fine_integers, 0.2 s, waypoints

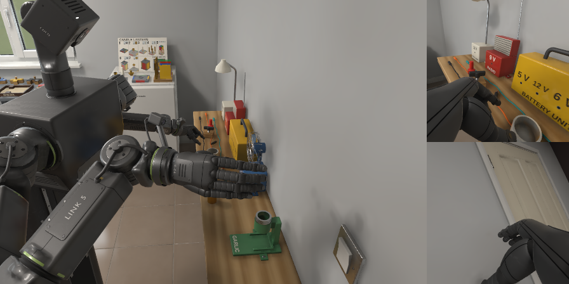R 541 -181 500, 80 54 -24, 60 -71 38, 81, tips 13 -10 103, 18 89 104, 3 90 105, -11 90 102, -24 88 86. L 227 594 76, 74 0 -67, 0 -100 0, 31, tips 13 -9 106, 13 -68 108, 5 -37 62, -8 -34 55, -18 -33 49. Base. Camera 597 -603 791, -22 84 -50, 97 26 1
54110,-18115,50045,-20966,-11405,-18517,8060,1253,-1035,10329,1775,8899,10427,330,8962,10528,-1055,8990,10218,-2364,8786,8575,22661,59392,7612,28685,43,12749,3063,1297,-916,10562,1335,-6817,10823,526,-3660,6162,-826,-3380,5462,-1786,-3277,4925,0,0,0

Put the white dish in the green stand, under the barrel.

54082,-18123,50058,-20956,-11404,-18533,8060,1252,-1034,10330,1776,8898,10428,330,8961,10529,-1056,8989,10218,-2364,8784,8576,22584,59376,7612,28674,19,12753,4792,1284,335,10468,1307,-8134,10528,525,-3668,6291,-830,-3365,5594,-1785,-3274,4931,-1,-5,-1
